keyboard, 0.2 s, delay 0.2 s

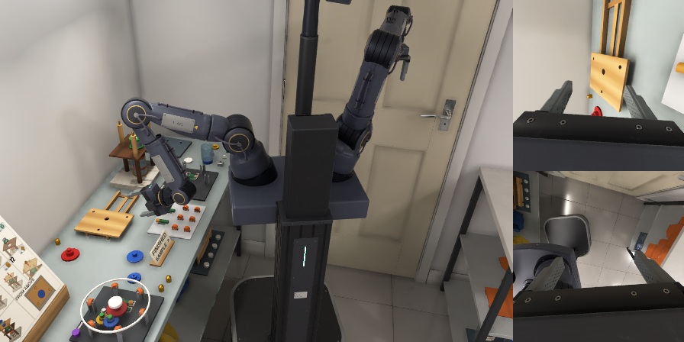R 495 656 1612, 0 100 0, 99 0 11, 110. L -420 1051 1332, -84 46 28, 45 89 -12, 80. Base. Camera 1165, 1 56 83, 100 -2 0

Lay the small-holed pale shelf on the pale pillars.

L> f7
